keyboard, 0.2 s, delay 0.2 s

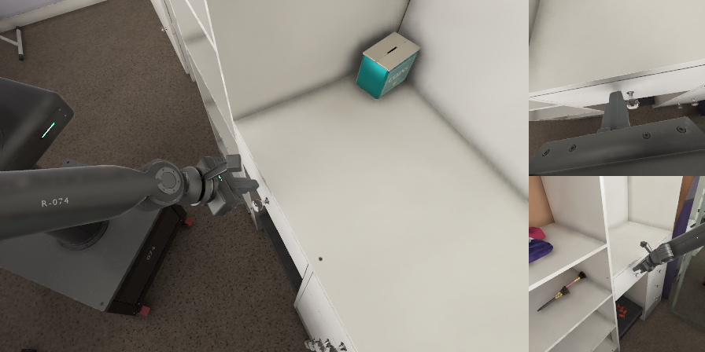R -56 569 284, 61 72 34, 49 0 -87, 0. Camera 1336, -4 88 47, 100 5 0

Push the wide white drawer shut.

> a8 r12 s5 z55
